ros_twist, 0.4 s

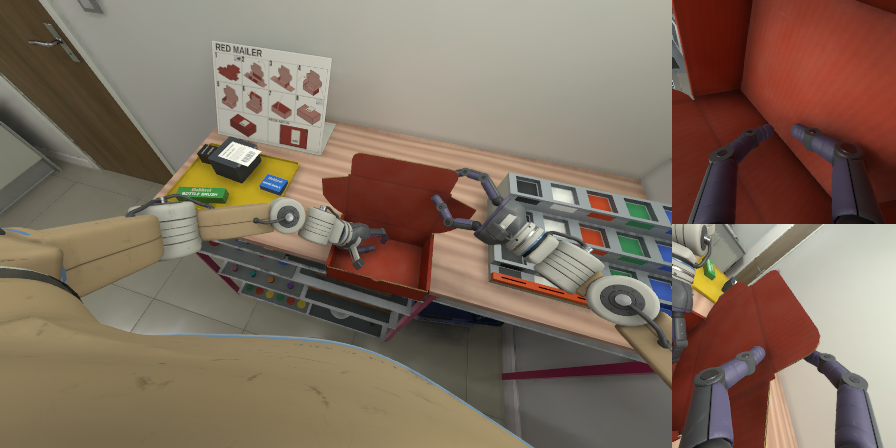R 477 -97 1128, 53 85 -3, 52 -30 80, 44, tips 0 -31 146, 0 30 147. L 431 11 904, 38 -56 -73, -41 61 -68, 19, tips 0 16 144, 0 -19 146. Base. Head 17 57. Camera 77 20 1531, 52 16 -84, 29 -96 0

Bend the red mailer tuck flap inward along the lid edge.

right_twist: {linear: {x: -0.007, y: 0.001, z: -0.002}, angular: {x: -0.26, y: -0.62, z: 0.02}}
right_gripper: {position: 0.044}
right_thumb: {thumb_x: 0.000, thumb_y: 0.000, thumb_z: 0.000}
right_index: {index_x: 0.000, index_y: 0.000, index_z: 0.000}
left_twist: {linear: {x: 0.000, y: 0.000, z: 0.000}, angular: {x: 0.00, y: 0.00, z: 0.00}}
left_gripper: {position: 0.059}
left_thumb: {thumb_x: 0.000, thumb_y: 0.000, thumb_z: 0.000}
left_index: {index_x: 0.000, index_y: 0.000, index_z: 0.000}
cmd_vel: {linear: {x: 0.000, y: 0.000}, angular: {z: 0.000}}
head: {pan: 0.00, tilt: 0.00}
